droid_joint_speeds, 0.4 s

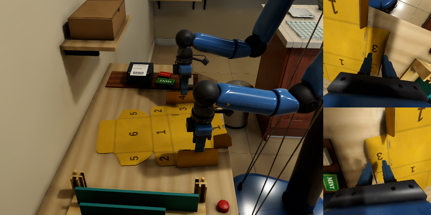R joints -4 14 93 8 -106 10, 517 -155 86, 1 14 -99, 7 99 14, 30. L joints 1 18 88 8 -106 -2, 541 192 86, 0 -13 -99, 6 99 -13, 30. Torso joints 831. Base. Camera 771 907 755, -12 -81 -57, -99 15 0

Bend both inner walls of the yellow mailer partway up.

[-0.03, 0.40, -0.48, -0.06, 0.07, 0.01, 0.68, -0.08, 0.40, -0.50, -0.04, 0.12, 0.06, 0.68, 0.001, 0.000, 0.000, 0.000]
